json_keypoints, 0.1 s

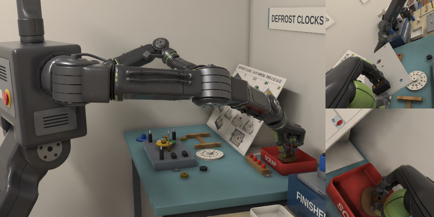R 725 -283 46, 15 1 -99, 99 3 16, 7, tips 15 33 124, 24 55 126, 6 56 125, -10 43 56, -22 41 51. L 621 99 209, 4 -34 -94, -15 93 -34, 26, tips 16 -25 124, 24 -66 126, 6 -66 126, -11 -43 56, -22 -42 51. Base. Camera -305 -1091 514, 54 80 -24, 82 -57 -3
{"right": {"points": [706.3, -284.6, 164.2, 711.3, -283.4, 43.5, 738.5, -282.5, 47.8], "thumb": [15.0, 33.1, 124.3], "index": [24.4, 55.3, 126.0], "middle": [6.2, 55.9, 124.7], "ring": [-10.2, 42.5, 55.8], "little": [-21.8, 41.5, 51.2]}, "left": {"points": [616.1, 139.0, 322.0, 617.3, 120.0, 201.4, 624.3, 77.4, 216.8], "thumb": [15.5, -25.0, 124.4], "index": [24.1, -65.7, 125.8], "middle": [5.8, -66.0, 125.7], "ring": [-10.5, -42.7, 56.1], "little": [-22.1, -42.0, 50.7]}, "base": [0.0, 0.0, 0.000]}

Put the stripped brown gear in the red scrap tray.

{"right": {"points": [706.7, -283.8, 152.5, 715.8, -282.5, 32.4, 735.5, -281.9, 35.6], "thumb": [16.7, 51.3, 118.3], "index": [21.3, 44.0, 122.0], "middle": [5.5, 48.8, 122.0], "ring": [-10.5, 42.0, 55.9], "little": [-21.3, 41.4, 51.4]}, "left": {"points": [615.9, 139.6, 322.6, 618.4, 113.0, 204.6, 623.0, 84.5, 215.2], "thumb": [18.2, -50.3, 116.4], "index": [21.9, -50.8, 121.8], "middle": [5.7, -52.6, 119.7], "ring": [-10.7, -43.0, 56.0], "little": [-21.6, -41.5, 51.1]}, "base": [0.2, 0.0, 0.000]}
